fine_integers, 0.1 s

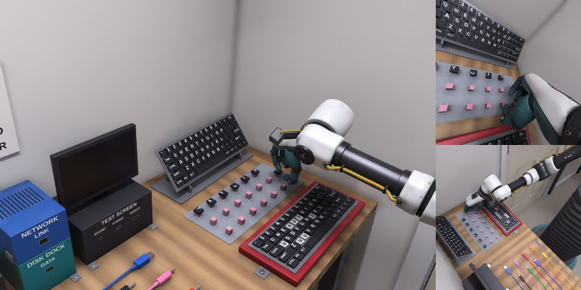R 495 -519 842, 2 -2 -100, 82 -58 3, 13, tips 18 28 107, 17 67 108, 7 44 74, -10 40 66, -21 39 59. Base. Camera 202 226 1360, 47 -73 -49, -82 -56 5
49452,-51870,84166,27666,14344,133,1271,1770,2751,10674,1729,6660,10767,653,4382,7367,-1005,3996,6596,-2147,3902,5920,0,0,0

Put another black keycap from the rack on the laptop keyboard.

50948,-54086,84042,26450,16626,145,1257,1756,2736,10616,1725,6654,10759,652,4396,7338,-1010,3986,6595,-2119,3888,5855,-2,4,1
